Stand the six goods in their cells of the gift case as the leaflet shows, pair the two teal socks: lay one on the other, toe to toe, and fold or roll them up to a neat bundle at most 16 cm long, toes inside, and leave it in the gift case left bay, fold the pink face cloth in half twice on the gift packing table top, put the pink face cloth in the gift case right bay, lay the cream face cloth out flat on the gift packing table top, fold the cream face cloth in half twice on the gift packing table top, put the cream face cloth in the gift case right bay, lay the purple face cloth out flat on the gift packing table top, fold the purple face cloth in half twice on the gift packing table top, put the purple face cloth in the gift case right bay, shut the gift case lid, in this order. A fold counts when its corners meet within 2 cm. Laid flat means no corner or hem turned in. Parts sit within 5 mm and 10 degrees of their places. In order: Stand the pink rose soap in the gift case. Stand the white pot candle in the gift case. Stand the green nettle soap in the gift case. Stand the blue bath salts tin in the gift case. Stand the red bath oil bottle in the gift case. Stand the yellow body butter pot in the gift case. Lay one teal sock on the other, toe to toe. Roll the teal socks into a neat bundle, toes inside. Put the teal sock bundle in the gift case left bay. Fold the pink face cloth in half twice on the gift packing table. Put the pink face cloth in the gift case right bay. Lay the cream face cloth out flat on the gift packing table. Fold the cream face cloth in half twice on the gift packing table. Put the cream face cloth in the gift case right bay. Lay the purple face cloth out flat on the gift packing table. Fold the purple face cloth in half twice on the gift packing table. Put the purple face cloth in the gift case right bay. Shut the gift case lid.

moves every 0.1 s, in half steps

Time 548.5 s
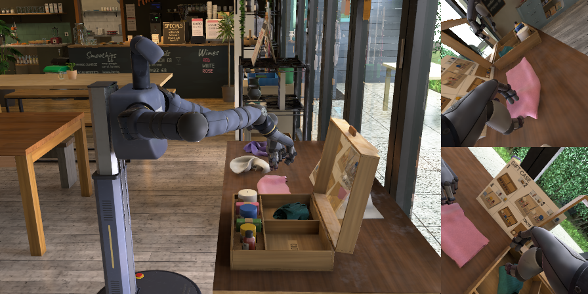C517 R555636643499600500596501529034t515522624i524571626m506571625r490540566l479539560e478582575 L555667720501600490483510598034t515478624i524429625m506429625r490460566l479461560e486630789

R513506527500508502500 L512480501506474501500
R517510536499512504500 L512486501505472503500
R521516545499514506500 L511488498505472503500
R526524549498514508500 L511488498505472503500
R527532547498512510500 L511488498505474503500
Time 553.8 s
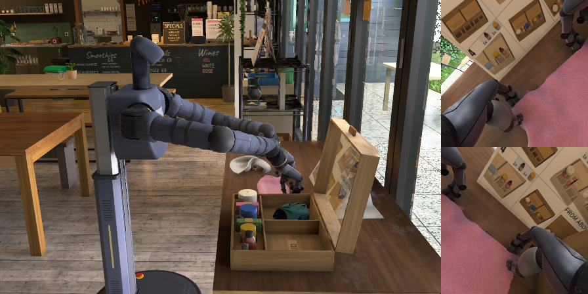C517 R567678667491600499599509510017t515530624i524561626m506563625r490540566l479539560e499602605 L567679719489599502402488514021t515472624i524436625m506436625r490460566l479461560e492630780

R492498498501500488500t500505500i500493500m500495500 L491496502498500491500t500496500i500504500m500504500
R492498500501500488500t500505500i500493499m500495500 L491498502498502491500i500504500m500504500
R490498500502500490500t500505500i499492499m500495500 L492498500499500494500t500496500i500504500m500504500
R492498498501500494500t500506500i499493499m500494500 L494498501499500494500t500496500i500504500m500504500
R494500499t500506500i500494499m500494500 L494498501499500496500t499496500i500504500m500505500
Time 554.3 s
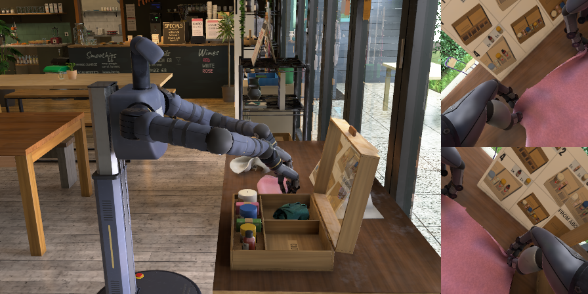C517 R565678667500600500599500510003t515536625i524552626m506555626r490540566l479539560e497602601 L565678719496600501401496514012t516468624i524442625m506440625r490460566l479461560e489631784

Rt500507500i500495499m500494500 Lt499495500i500505500m500505500
Rt500508499m500494499 L498500502500500498500t499495500i500505500m500505500
Ri499498499m500497499 Lt500495500i500505500m500505500
Rt501514496i497494498m499493497r500500499l500500499 Lt500495500i500505500m500505500
Rt502522492i496491496m499490494r500500497l500500497 Lt500493499i500506499m500506499
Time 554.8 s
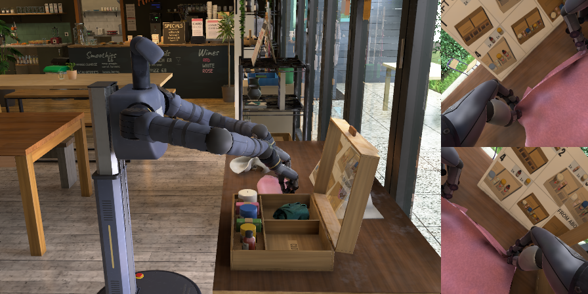C517 R565678667500600500599500510000t515537626i524550625m507553627r490540566l479539559e497602601 L564678719497600500401497514003t515464625i524447626m507446626r490460566l479461560e489631785

Rt503527489i496488495m499487493 Lt500493499i499507498m500507499
Rr500500497 L500500500t500491497i499505498m499505497
Rr500500497l501501498 Lt501482494i497508497m499509495r500500498l500500498
Rl501501498 Lt502475491i496512496m498512493r500500497l501500497
Rr500500497l501501498 Lt502474490i496513495m498513493
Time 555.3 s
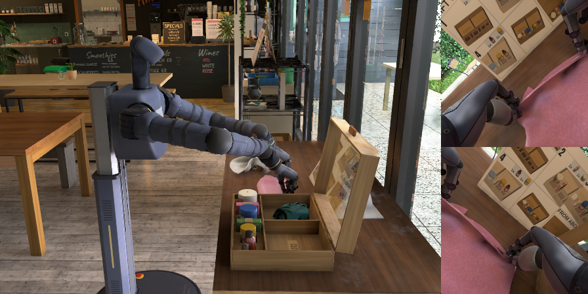C517 R565678667500600500599500510000t516538626i526549625m509552627r490540562l479540556e497602601 L564678719497600501401497514001t515464625i525448626m507447627r490460565l479461559e489631784

R498500500r500500497l500500498 Lr500500497l501499497
R496496499l500500498 L498496500500500498500r500500497
R494490501500502498500r499501497l500500498 L494490501499500496500l500500498
R490482500501502496500l500500498 L489482502497500493500i495510496r500500497l500500498
R486472499501502496500l500501498e496484489 L485474501498500489500l500500498
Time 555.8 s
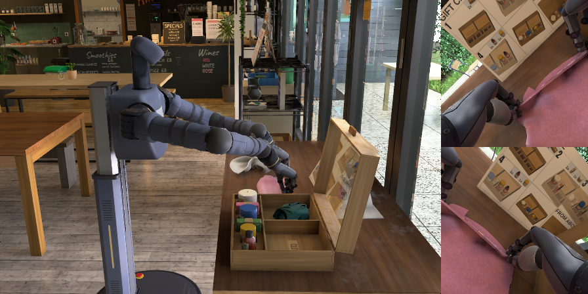C517 R564676667501600500600499509000t516538626i526549625m509552627r490540558l479541553e497601599 L564677720499600500401499514000t515464626i525451625m503448626r491460560l479460555e487631786

R482466500501502494500r500501499e494476482 L482468500498500489500r500499497l500499498
R478464499499502494500r500502499l500501499 L477464501500500490500l500499498e491492521
R474464498499502496500 L475462501499500494500r499499498l500499498
R475462501501502494500 L480458500499500496500r499499499
R478472499 L480468498l500499499
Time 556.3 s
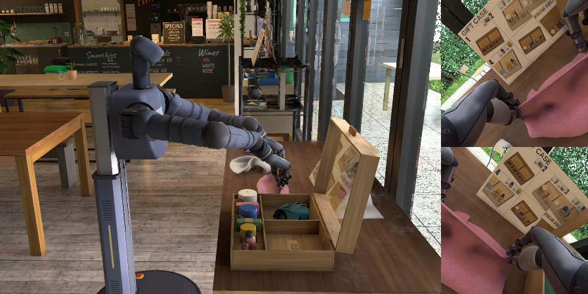C517 R558666667507600501599493507000t516538626i526549625m509552627r490543556l478542551e495595595 L558666720508600499401508514000t515463625i523450626m503448626r490459557l478459552e485629791

R484474499500500498500 L486474499r500498499
R488482499498500498500 L492482500500500500500
R492490500 L494488501
R496496501500502500500
hold
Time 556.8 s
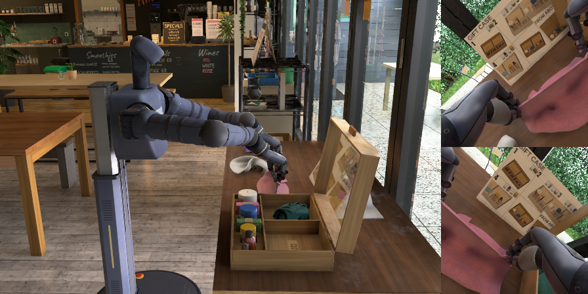C517 R555662666509600500599491507000t516538626i526549625m509552627r490543556l478542551e494593593 L555662719509600499401509514000t515463625i523450626m503448626r490457556l478458551e485628792

R500500500
hold
hold
R496492499500500498500 L494492501500500498500
R490482498501500496500 L490482500501500496500
R482470498499500494500 L484470501499498494500
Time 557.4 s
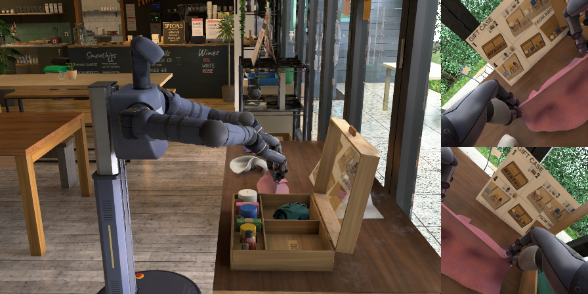C517 R554660666510600501599490506000t516538626i526549625m509552627r490543556l478542551e493593592 L554660719510600499402510514000t515463625i523450626m503448626r490457556l478458551e485627793

R476462497499502494500 L480460500497498493500
R473452494502502492500 L475450501498498491500
R473444494500502490500 L475442501500498490500
R479438493500502490500e487466485 L482436498500498490500
R489436494500502490500 L492436498500498492500e509476506
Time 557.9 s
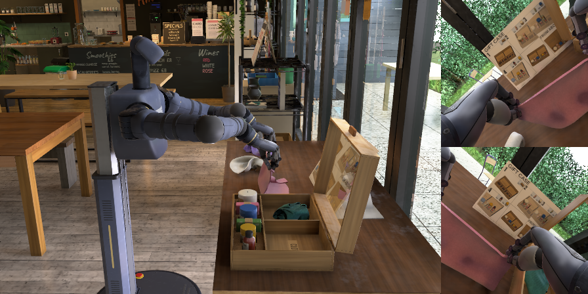C517 R548646665518598501598482505000t516538626i526549625m509552627r490543556l478542551e490587588 L549646719519598498403519512000t515463625i523450626m503448626r490457556l478458551e484624796

R497436495500502490500 L498436500498498491500e512472501
R501436494500502492500 L502434498498498489500e513474499
R503436495500500492500 L507436497500498490500e513478497
R510436494500500492500 L511436496500498492500e516474491
R520440494500502492500 L521440498499500494500
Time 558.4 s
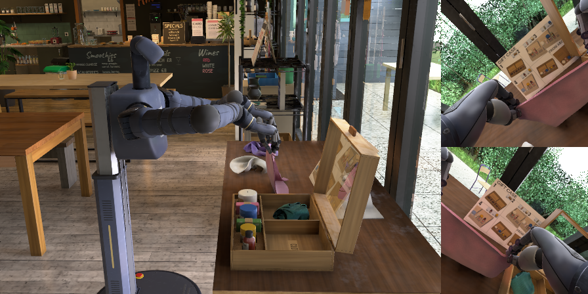C517 R549629664527596501596473504000t516538626i526549625m509552627r490543556l478542551e487578585 L550629719527596497404527510000t515463625i523450626m503448626r490457556l478458551e488617795

R529442496500500492500 L531442499499500494500
R533444497499500494500 L535446497499500494500
R534446495501500494500 L535448497499500494500
R529454496501500494500 L531454499499500494500
R523462497 L525462499499500496500
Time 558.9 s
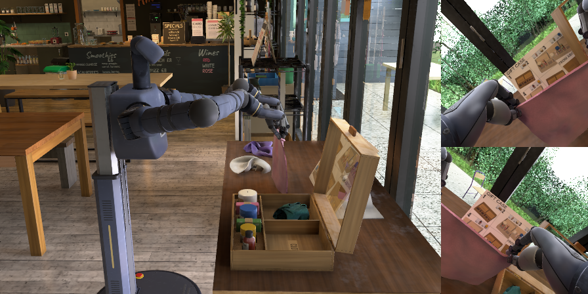C517 R557614663533594501594467503000t516538626i526549626m509552627r490543556l478542551e486574586 L559614718532595497406533510000t515463625i523450626m503449626r490457556l478458551e493611790

R517472498 L516474499
R511484498498500498500 L510484500498500498500
R504494499 L506494501
R502498498500500498500t502523491 L502498500500500498500
hold
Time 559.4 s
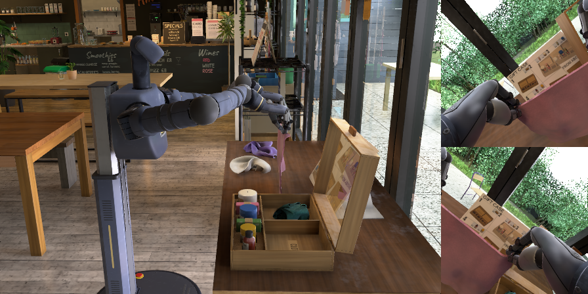C517 R560610663534594501594466503000t515541625i527550626m508547624r490543556l478542551e487573587 L562610718534594496407534510000t515463625i523450626m503449626r490457556l478458551e494609789

hold
hold
R498500500
hold
hold
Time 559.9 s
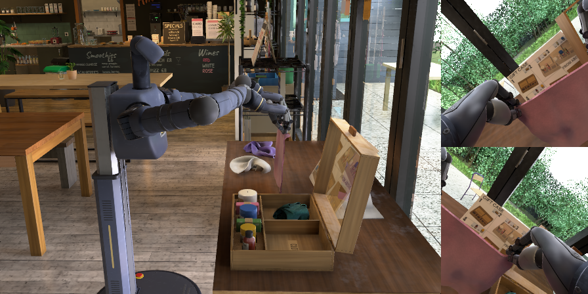C517 R560610663534594501594466503000t516541625i527551626m508548624r490543556l478542551e486573587 L562610718534594496407534510000t515463625i523450626m503449626r490457556l478458551e494609789

hold
hold
hold
hold
hold
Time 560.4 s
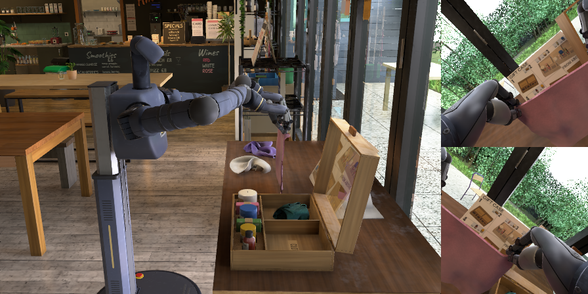C517 R560610663534594501594466503000t516542625i527551626m508548624r490543556l478542551e486573587 L562610718534594496407534510000t515463625i523450626m503449626r490457556l478458551e494609789

hold
hold
hold
hold
hold
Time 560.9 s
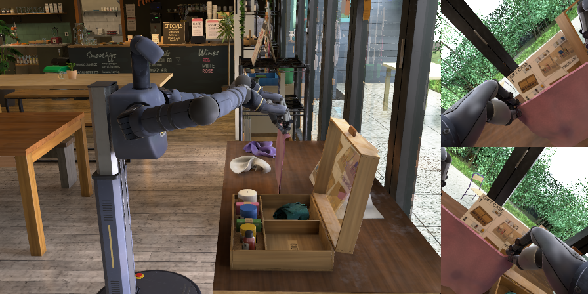C517 R560610663534594501594466503000t516542625i527551626m508548624r490543556l478542551e486573587 L562610718534594496407534510000t515463625i523450626m503449626r490457556l478458551e494609789

hold
hold
hold
hold
hold
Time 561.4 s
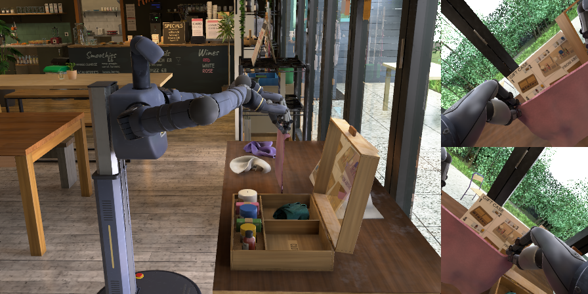C517 R560610663534594501594466503000t516542625i527551626m508548624r490543556l478542551e486573587 L562610718534594496407534510000t515463625i523450626m503449626r490457556l478458551e494609789

R506502499 L506502501
R516504499 L514506501
R527506498e505500507 L525512499
R531510497e506500510 L531520499
R523520499 L529530500
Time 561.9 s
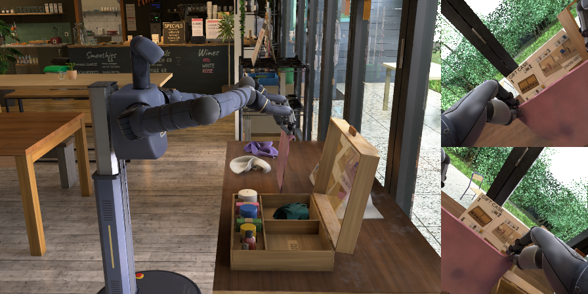C517 R564611662534594501594466503000t516542625i527551626m508548625r490543556l478542551e488573589 L566612717534594497407534510000t515463625i523450626m503449626r490457556l478458551e495610788

R508532500 L520536500
R484532501500500502500 L494536501500500502500
R461528500499500504500 L467532501
R451522502499500504500 L450526504500500502500e483508523
R449520501499500504500 L446522503501500504500
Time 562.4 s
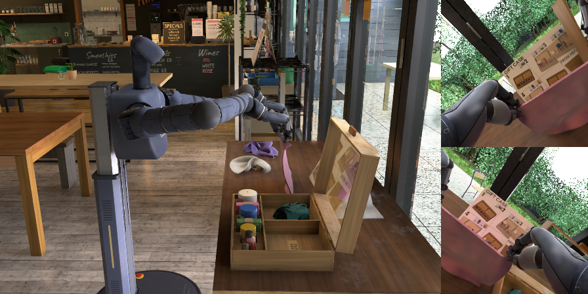C517 R560619663532595501595468503000t516542625i527551626m508548625r490543556l478542551e488577587 L563622717533594496406533510000t515463625i523450626m503449626r490457556l478458551e492615790

R453524502501500506500e492500488 L450524504501500506500
R457530501500500508500 L454530502500500508500
R459532501500498508500 L456532503500500508500
R457534501498500508500 L457534501502500509500
R459534501499500506500 L456534503503500507500
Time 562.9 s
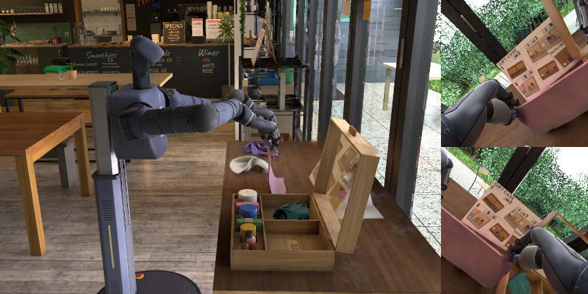C517 R547627663526596501596474503000t516542625i527551626m508548624r490543556l478542551e486578584 L551630718527596497404527510000t515463625i523450626m503449626r490457556l478458551e488618794

R461536502501500506500 L459536501501500506500
R463538500500500508500 L461538502500500508500
R463540500498500510500e500508498 L463540502500500510500
R465538501498500508500e500504498 L463542502502500509500
R465538503500500508500 L465542503502500509500
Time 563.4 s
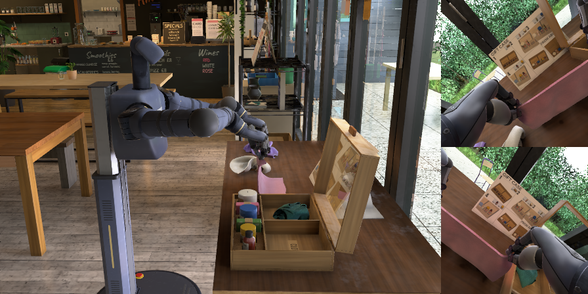C517 R538637663521598500598479503000t516542625i527551626m508548624r490543556l478542551e486582584 L541639718520598498403521510000t515463625i523450626m503449626r490457556l478458551e484622797

R469542501500500510500 L469542501500500510500
R475546501500498510500 L475544501500500510500
R486542499500500510500 L484544501502500511500
R494536499500500510500 L492538500502500511500e496504501
R498526500498500508500 L498526500500500508500
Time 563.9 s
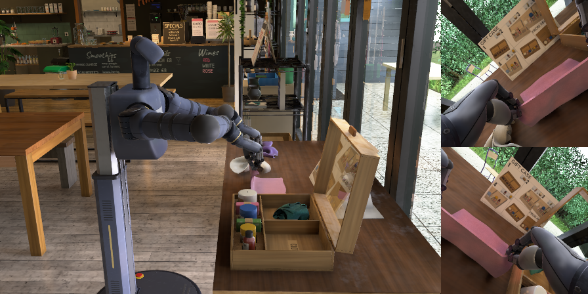C517 R531648664512599501599488503000t516542625i527551626m508548624r490543556l478542551e487587584 L533651719512599499401512511000t515463625i523450626m503449626r490457556l478458551e481626798

R498516500499500504500 L500514502
L500508502
hold
L500500500
R500500500
hold
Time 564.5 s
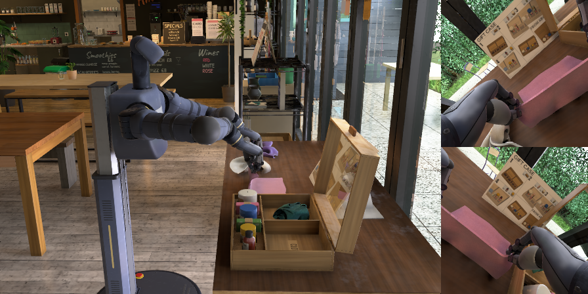C517 R531651664509600500600491503000t516541625i527551626m508548624r490543556l478542551e488588584 L533654719509600499401509510000t515463625i523450626m503449626r490457556l478458551e481626798

hold
hold
R506500499501500504500 L504500499502500502500
R513502499501500506500 L510502500501500506500
R523504497500500508500 L518504500500500508500
R531508497500500510500 L527504498500500510500
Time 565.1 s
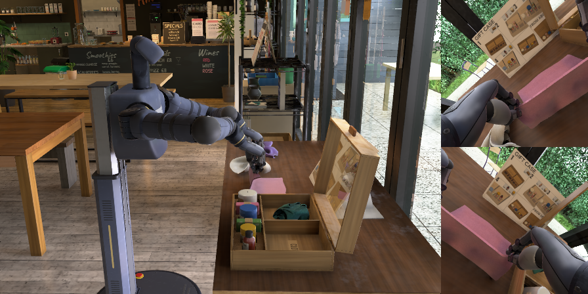C517 R533652664505600501600495503000t516541625i527551626m508548624r490543556l478542551e488588585 L535655719505600499401505510000t515463625i523450626m503449625r490457556l478458551e482626797

R537510498499502514500 L533506497501500513500
R542514497499502516500e512496519 L537510498501500515500
R544520497501500516500e512498519 L537514498501500515500
R544524497501500516500 L539516500503500515500
R542526497499500516500 L537520500503500515500
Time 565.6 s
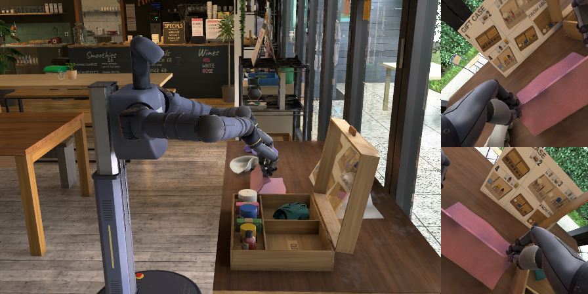C517 R544656663490600500600510502000t516542625i527550626m508548624r490543556l478542551e491588590 L545658718492600501401492511000t515463625i523450626m503449625r490457556l478458551e488625791

R540528496499500514500 L537522500501500515500
R537532498499500514500 L535526499501500515500
R535534497499500512500 L533528499501500513500
R531538497499500512500 L531532500501500513500
R529538498499500512500 L529532500501500513500
